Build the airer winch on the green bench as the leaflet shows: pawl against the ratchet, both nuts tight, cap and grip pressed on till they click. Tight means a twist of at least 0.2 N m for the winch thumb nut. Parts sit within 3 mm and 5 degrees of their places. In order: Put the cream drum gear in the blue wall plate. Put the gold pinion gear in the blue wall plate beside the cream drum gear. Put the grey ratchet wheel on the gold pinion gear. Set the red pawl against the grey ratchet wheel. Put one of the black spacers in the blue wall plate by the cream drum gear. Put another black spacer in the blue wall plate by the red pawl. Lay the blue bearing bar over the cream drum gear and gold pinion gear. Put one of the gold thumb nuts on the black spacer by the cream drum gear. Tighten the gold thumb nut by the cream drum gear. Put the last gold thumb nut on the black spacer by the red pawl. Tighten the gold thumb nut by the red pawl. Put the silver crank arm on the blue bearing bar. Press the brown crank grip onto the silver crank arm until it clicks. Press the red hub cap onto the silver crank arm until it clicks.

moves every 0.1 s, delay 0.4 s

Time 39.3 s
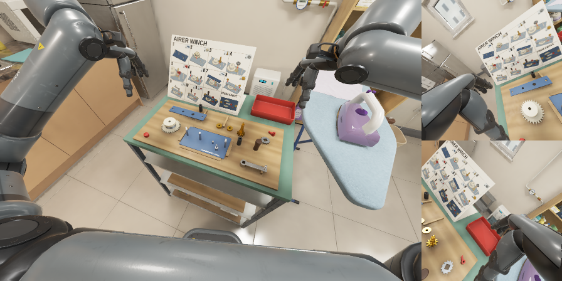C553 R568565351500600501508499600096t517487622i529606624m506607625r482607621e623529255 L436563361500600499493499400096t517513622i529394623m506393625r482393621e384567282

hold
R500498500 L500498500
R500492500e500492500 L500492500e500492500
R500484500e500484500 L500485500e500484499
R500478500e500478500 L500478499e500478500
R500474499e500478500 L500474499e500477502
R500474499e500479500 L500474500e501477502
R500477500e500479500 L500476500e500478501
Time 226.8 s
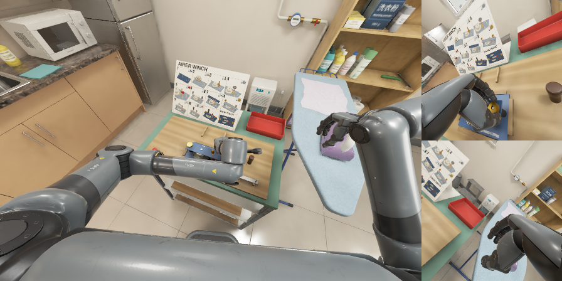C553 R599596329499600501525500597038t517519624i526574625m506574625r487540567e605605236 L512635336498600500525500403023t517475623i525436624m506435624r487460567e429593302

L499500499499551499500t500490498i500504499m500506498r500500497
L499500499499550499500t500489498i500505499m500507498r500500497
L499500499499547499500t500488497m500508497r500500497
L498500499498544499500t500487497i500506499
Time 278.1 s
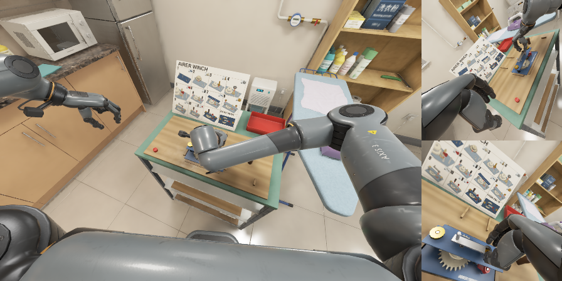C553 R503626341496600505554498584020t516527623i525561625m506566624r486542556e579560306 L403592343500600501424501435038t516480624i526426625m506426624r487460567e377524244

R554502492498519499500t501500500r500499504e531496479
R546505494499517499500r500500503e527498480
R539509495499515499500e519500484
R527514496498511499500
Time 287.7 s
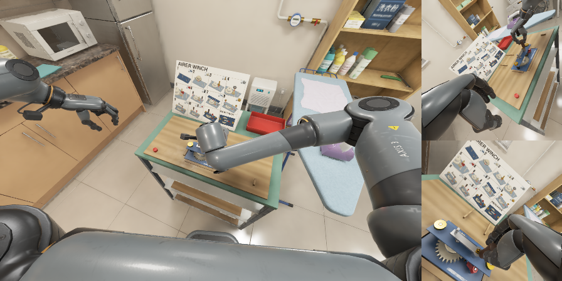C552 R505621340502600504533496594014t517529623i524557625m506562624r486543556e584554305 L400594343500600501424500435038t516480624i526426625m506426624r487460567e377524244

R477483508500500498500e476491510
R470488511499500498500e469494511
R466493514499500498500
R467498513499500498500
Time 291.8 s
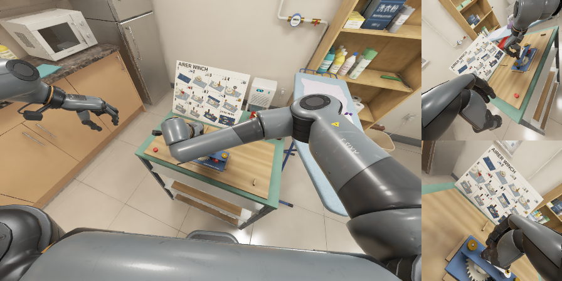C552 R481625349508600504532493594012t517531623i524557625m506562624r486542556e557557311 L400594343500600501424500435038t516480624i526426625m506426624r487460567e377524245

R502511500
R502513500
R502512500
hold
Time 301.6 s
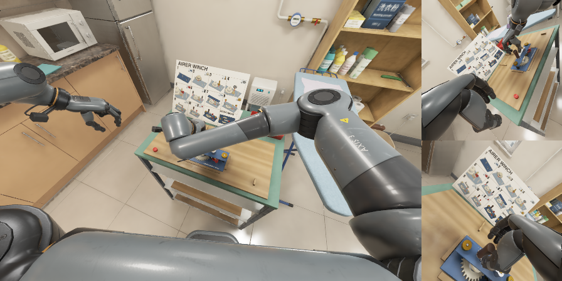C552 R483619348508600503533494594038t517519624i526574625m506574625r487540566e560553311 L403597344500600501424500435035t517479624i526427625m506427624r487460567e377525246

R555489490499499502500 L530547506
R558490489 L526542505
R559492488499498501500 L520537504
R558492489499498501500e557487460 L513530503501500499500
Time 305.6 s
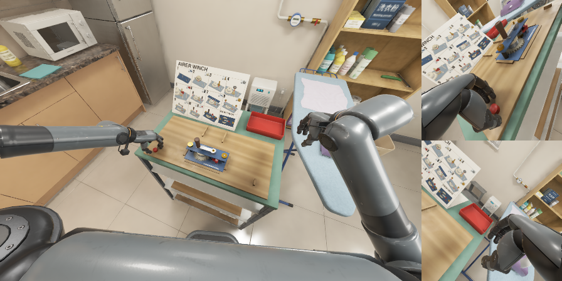C553 R581596330499600501525499597038t517519624i526574625m506574625r487540566e606603240 L427645351500600501424500435035t517479624i526427625m506427624r487460567e379541275

Lt500497500i500503500m500503500
Lt500494500i499505500m500505500
Li499505500
L500504500i499506500m500505500
Lt500494500i499506500m500505500
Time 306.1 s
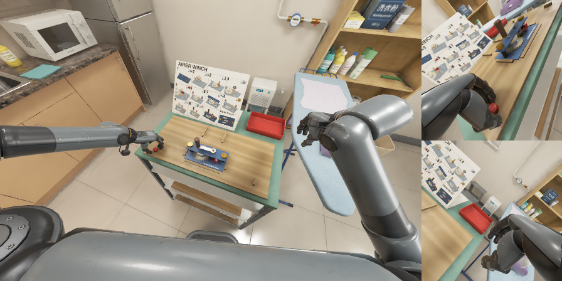C552 R581596330499600502525499597038t517519624i526574625m506574625r487540566e606604240 L427646351500600501424500435036t517479624i526427625m506427624r487460567e379542276

Lt500493500i499506500m500505500
Lt500493499i499506500m500505500
Lt500491499i499506500m500505500
Lt500491499i499506500m500505500
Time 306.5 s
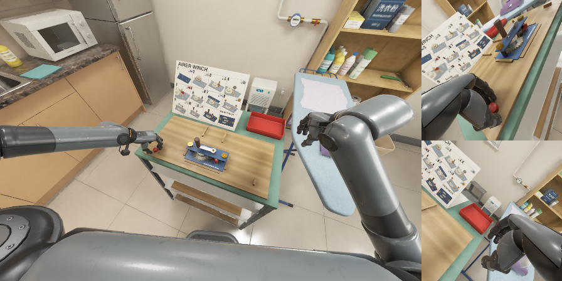C552 R581596330499600502525499597038t517519624i526574625m506574625r487540566e606604241 L427646351500600500424500435029t517478624i525432625m506432624r487460567e379542276

Li499506499m500505500
Lt500496499i500504499m500503500
Lt501488497i500504498m500503498r500500499
Lt502480495i499507498m500505497r500500497
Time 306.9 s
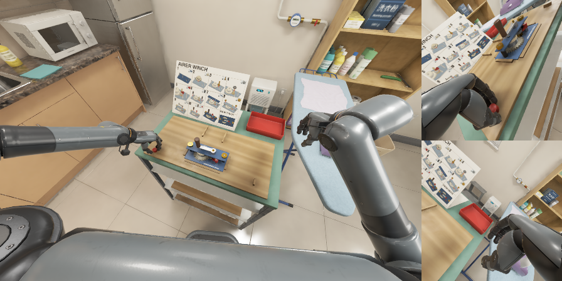C552 R581596330499600502525499597038t517519624i526574625m506574625r487540566e606604241 L427646351499600500424500435019t517475624i525441625m506439625r487460567e379542276

Lt502474492i499509496m500507496
Lt502476493r500500497
Lt502476493i499510496m500509496r500500497
Lt502477493r500500497
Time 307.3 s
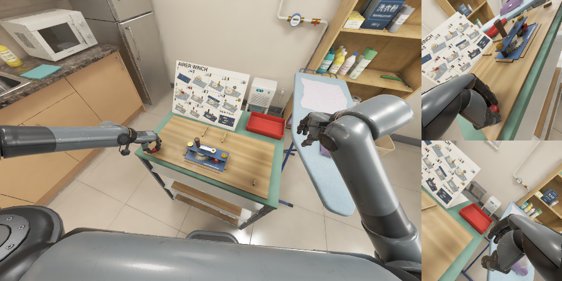C552 R581596330499600502525499597038t517519624i526574625m506574625r487540566e606604241 L427646351499600500424500435016t517475624i524444625m506442625r487460567e379542276

Lr500500497
Lr500500497
L501502500
L501496500r500499497
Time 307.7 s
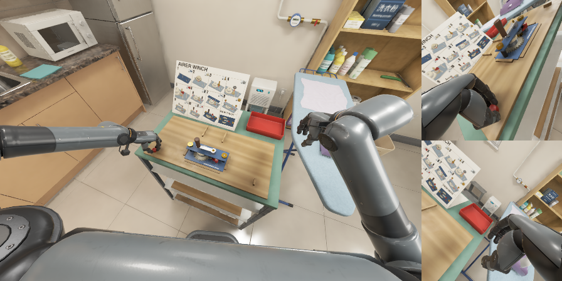C552 R581596330499600502525499597038t517519624i526574625m506574625r487540566e606604241 L427646351499600500424500435013t517472624i524444624m506442624r487460563e379542276

L500488500500499500500
L500476500500498500500t502481494i499509497m500508496
L503467499500498500500t502484496i499507498m500507497r500499499
L506458499500497500500
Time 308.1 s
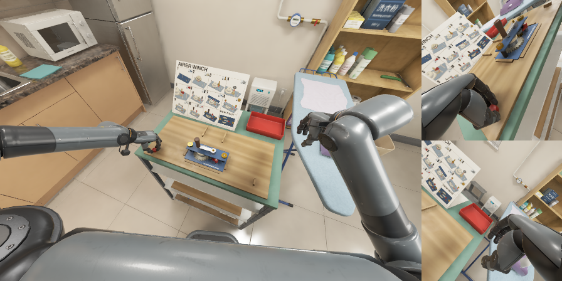C552 R581596330499600502525499597038t517519624i526574625m506574625r487540566e606604241 L427646351500600500424500435013t516472624i524445625m506442624r487460559e379542276

L510453498500496500500i499508497r500499499
L519452497500496500500t502483495i499509496m500508496
L528457496500497500500t502481494i499510496m500509496
L540470495500497500500t502479494i499510496m500510496
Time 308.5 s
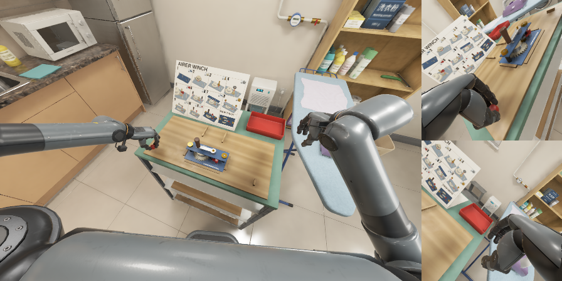C553 R581596330499600501525499597038t517519624i526574625m506574625r487540566e606603240 L427637351499600500426500433013t516472624i524444625m506441625r487459557e378538271

L549483494500496500500t502478493i499511496m500510495
L555493493500496499500e506506523
L556498492500496499500
L556500492500496499500
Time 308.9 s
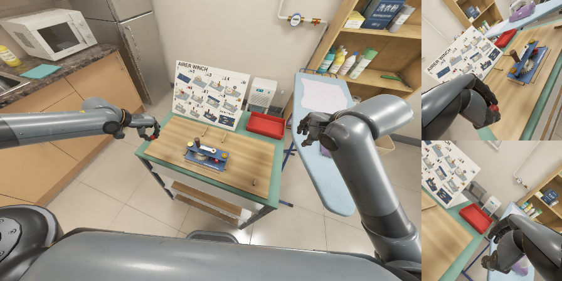C552 R581596330499600501525499597038t517519624i526574625m506574625r487540566e606603240 L434619350499600501429500429013t517472624i524444625m506441624r486458556e377532264

L555501492500496499500
L555500492500496500500
L555500492500496500500e525516541
L554503492500496500500
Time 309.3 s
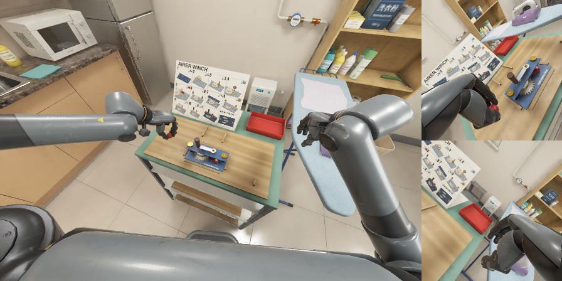C553 R581596330499600501525499597038t517519624i526574625m506574625r487540566e606603240 L458613347499600501434500425013t517472624i524444625m506441624r486458556e379534273

L551508493500496500500
L541516494500497499500
L530522495500498499500
L516524497500498500500
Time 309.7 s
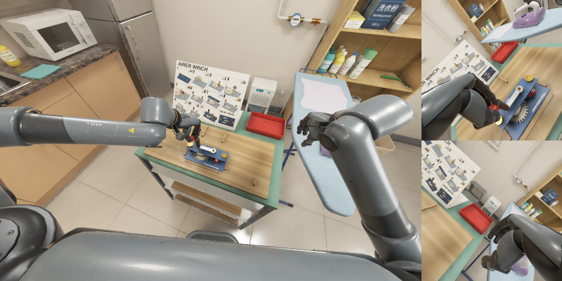C552 R581596330499600501525499597038t517519624i526574625m506574625r487540566e606603240 L482613344499600500439500421012t517472624i524444625m506441624r486458556e387542289

L507520499501498500500t502481494i499509496m500509496
L502512499t502483496i499508497m500508497
Lt502484496
hold
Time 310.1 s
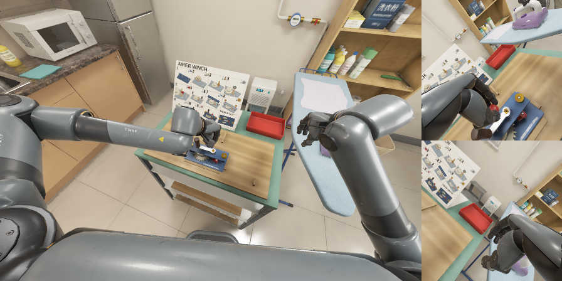C553 R581596330499600501525499597038t517519624i526574625m506574625r487540566e605603240 L498618342499600500442499418012t517472624i524444625m506441624r486458556e399552303

hold
L499503499e499497500
L498505499
L499506499
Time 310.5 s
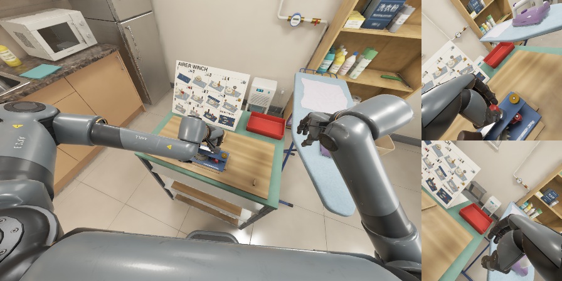C553 R581596330499600501525499597038t517519624i526574625m506574625r487540566e606603240 L502625342499600501444500417013t517472624i524444625m506441625r486458556e402557304

L499507499
L500505500
L500503500
L500502500
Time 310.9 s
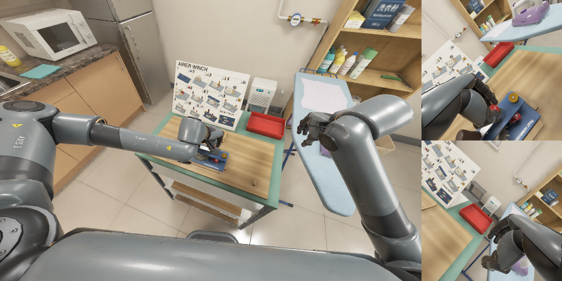C553 R581596330499600501525499597038t517519624i526574625m506574625r487540566e606603240 L501626341499600501444500417013t517472624i524444625m506441625r486458556e402556304

hold
hold
hold
hold
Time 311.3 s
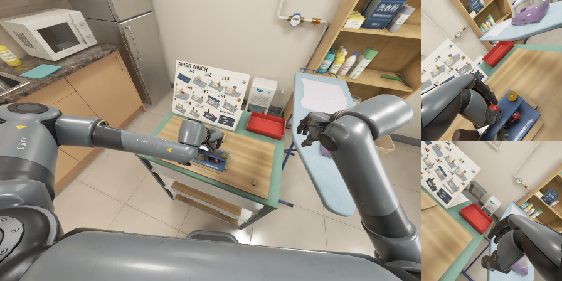C552 R581596330499600501525499597038t517519624i526574625m506574625r487540566e606603240 L501628341499600501444500417013t517472624i524444625m506441625r486458556e402557304

L500501499t502481494i499510496m500510495
L500503500t503472490i499514494m500514493r500500501
L500505500t503470489i499515494
L500505499m500514493
L499506499r500500499
L499508500t504467487i499516493m500516492
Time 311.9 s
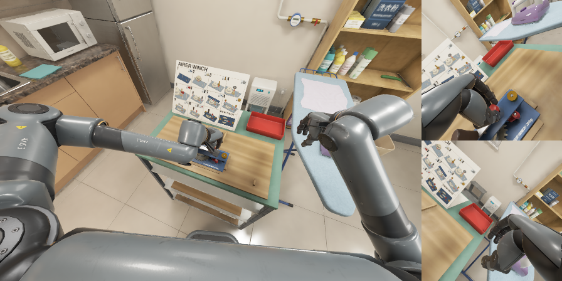C553 R581596330499600501525499597038t517519624i526574625m506574625r487540566e606603240 L501629341499600501444500417013t517472624i524444625m506441625r486458556e402558304

L499510500t504464484i499518492m500518491
L499511500t505461482i498520491m500519490
L499511499i498519491
L498512500t505460481m500518491
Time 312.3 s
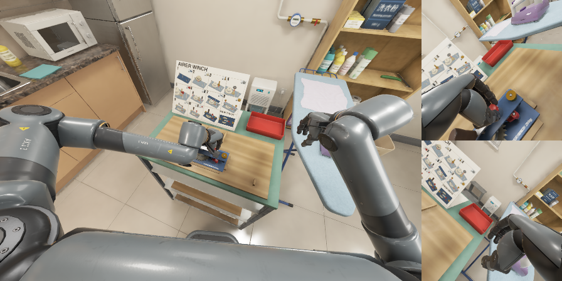C552 R581596330499600501525499597038t517519624i526574625m506574625r487540566e606604240 L502630341499600501444500417012t517471624i524444625m506441624r486458557e402559304

L498512500
hold
hold
L499513500
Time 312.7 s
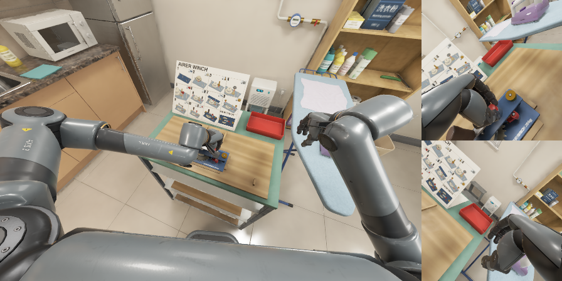C552 R581596330499600502525499597038t517519624i526574625m506574625r487540566e606604241 L502631342499600502444501417010t517471624i524446624m506442623r486458556e402560305

L499514500
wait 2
L498509500
L498503500
L498500500
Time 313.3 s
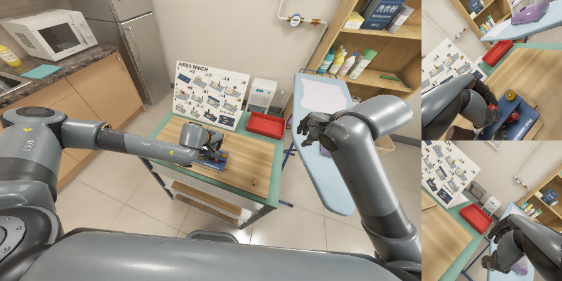C552 R581596330499600502525499597038t517519624i526574625m506574625r487540566e606604241 L502631342499600502444501417010t517471624i524447624m506442623r486458556e403560305

L498498500
L499496500
L500495499t504463483i499517492m500518491r500499500
Lt504469488i499513494m500515493
Lt504466485i499515493m500517492
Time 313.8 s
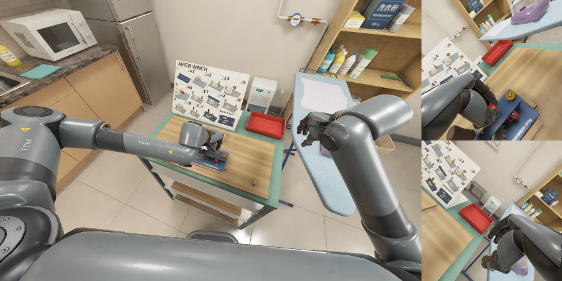C552 R581596330499600501525499597038t517519624i526574625m506574625r487540566e606604240 L502630341499600501444500417010t517470624i524446624m506441624r486458556e402559304

L500498500t505462483i499517492m500519491
Lt506461481i499518491m500519490
hold
Lm500520489
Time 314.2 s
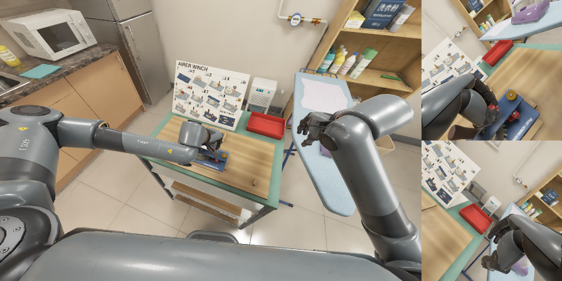C553 R581596330499600501525499597038t517519624i526574625m506574625r487540566e606603240 L501629341499600501444500417010t517470624i524446624m506441624r486457556e402559304

hold
L501502499
L500504499
L500505499
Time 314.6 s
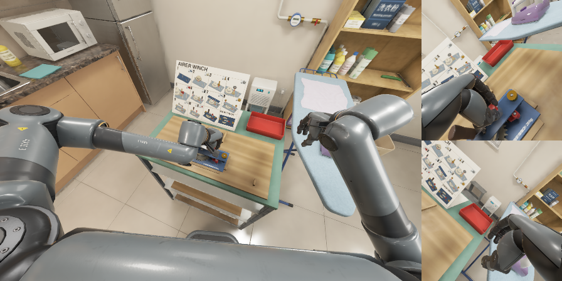C553 R581596330499600501525499597038t517519624i526574625m506574625r487540566e606603240 L501629341499600501444500417010t517470623i524447624m506441624r486457556e402559304

L500504499t505462482
Lt504468487i499514494m500516492
Lt504467486
Lt505463483i499516492m500518491
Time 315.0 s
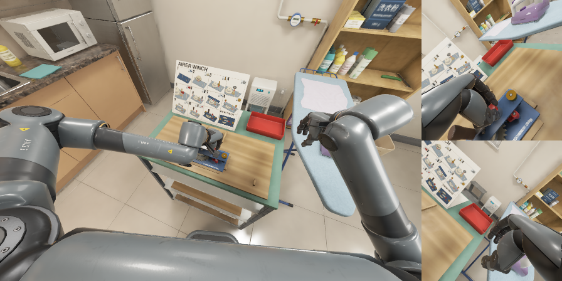C553 R581596330499600501525499597038t517519624i526574625m506574625r487540566e606603240 L501630341499600501444500417010t517470623i524447624m506441624r486457556e402559304

Lt505461481i499518491m500519490
L499503500499498500500
L499502500499494500500
L499501500500491500500
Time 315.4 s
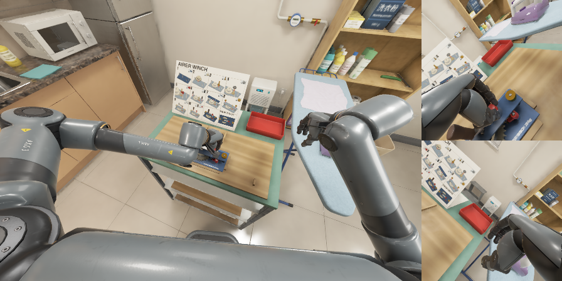C552 R581596330499600501525499597038t517519624i526574625m506574625r487540566e606603240 L502631341499600501444500417010t517470624i524446624m506441624r486457556e402560304

L500501500500494500500e503501502
hold
Lt505465485i499515493m500518491
Lt504471489i499512495m500515493
Lt502481494i499508497m500510496
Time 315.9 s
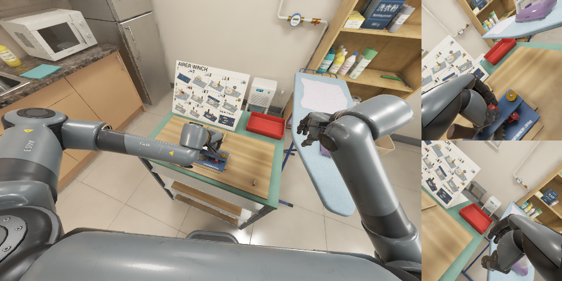C552 R581596330499600501525499597038t517519624i526574625m506574625r487540566e606603240 L502630341499600501450501414010t517470623i524447624m506441624r486457556e403561304

Lt500495499i500502499m500503499
Lt500500499i500500499m500499500
Lt500501500i500499500m500499500
Lt500501500i500499500m500498500
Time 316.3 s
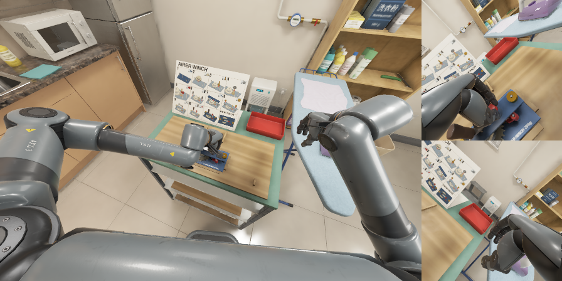C552 R581596330499600501525499597038t517519624i526574625m506574625r487540566e606604240 L502631341499600501451501413010t517470624i524446624m506441624r486457556e403561305

Lt500501500i500498500m500498500
Lt500504500i501490500m500493500r500501503
Lt500508499i502484499m500487500r500502506
Li502484500r500503506
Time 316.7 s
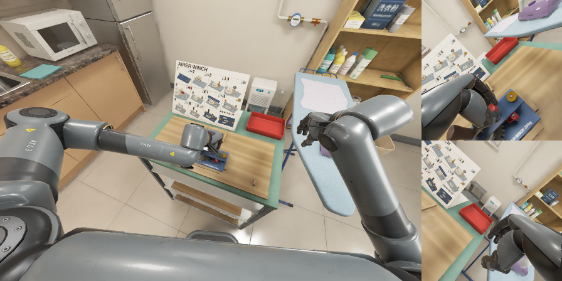C552 R581596330499600501525499597038t517519624i526574625m506574625r487540566e606603240 L502631341499600501451500413015t516473624i524445624m506439624r486457556e403561305

Lt500504500m500494501r500502506
Li500496501r500501505
hold
hold
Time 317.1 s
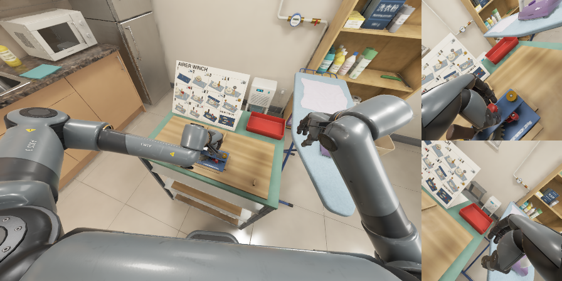C553 R581596330499600501525499597038t517519624i526574625m506574625r487540566e606604240 L502631341499600501451500413026t516477624i525436624m506432624r487458559e403561304

Lr500500501
hold
hold
hold
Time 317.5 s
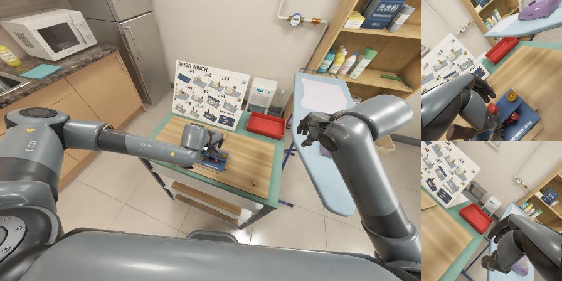C552 R581596330499600501525499597038t517519624i526574625m506574625r487540566e606603240 L502631341499600501451500413039t516481623i526426624m506426625r487460565e403561304

hold
L500498500
L500493500
L500485500
L500476500
L498468500
L490462502500503500500
L479459506500505501500e479466485
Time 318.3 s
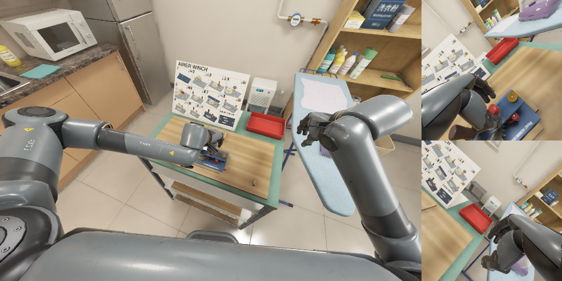C553 R581596330499600501525499597038t517519624i526574625m506574625r487540566e606603240 L502630341499600501451500413039t516481624i526426625m506426625r487460567e403560304

L464465511499507501500e472463474
L451471514499509500500e465465461
L445476516499510500500
L447480515500509500500
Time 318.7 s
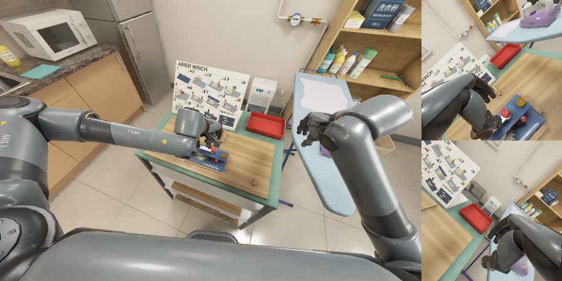C553 R581596330499600501525499597038t517519624i526574625m506574625r487540566e605603240 L499614342499600501449501414038t516481624i526426625m506426625r487460567e399552303

L454483513500507500500
L461486512500506501500
L470489510500505501500
L478493507499504501500
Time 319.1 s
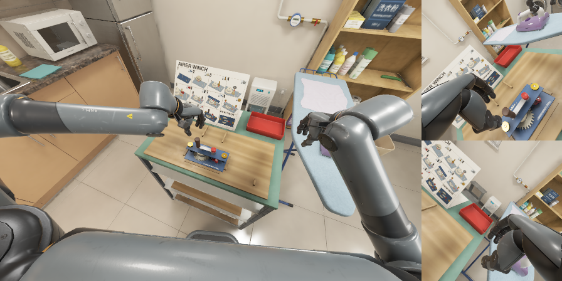C552 R581596330499600501525499597038t517519624i526574625m506574625r487540566e606603240 L478602348499600500438500422038t516481624i526426625m506426625r487460567e387538288

L488497503
hold
L500499500500500500500
hold
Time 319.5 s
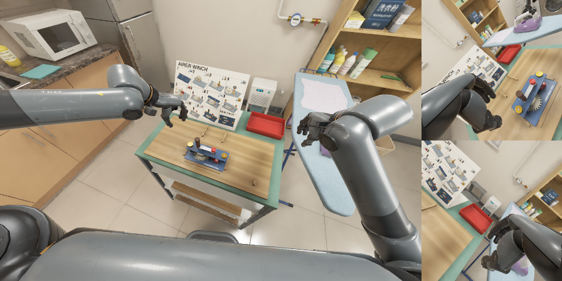C552 R581596330499600501525499597038t517519624i526574625m506574625r487540566e606604240 L464597351499600501432500427038t516481624i526426625m506426625r487460567e381531276

hold
hold
hold
hold
